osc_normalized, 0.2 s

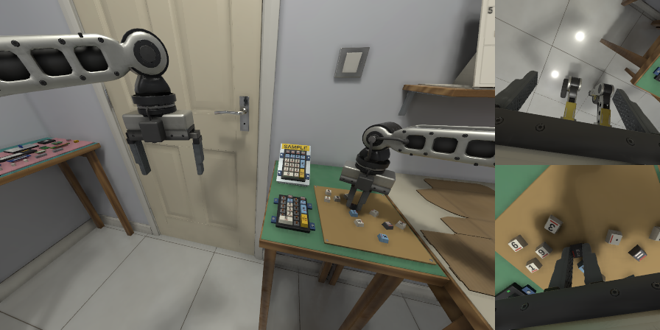R 503 -318 18, 0 0 -100, -60 -80 0, 15. L 447 164 172, 0 0 -100, 0 -100 0, 110. Base. Camera 131 0 354, 88 0 -48, 0 -100 0

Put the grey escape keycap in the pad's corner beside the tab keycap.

[0.006, 0.028, 0.071, 0.000, 0.001, 0.085, 1.00, 0.000, 0.000, 0.000, 0.000, 0.000, 0.000, -1.00, 0.000, 0.000, 0.000]
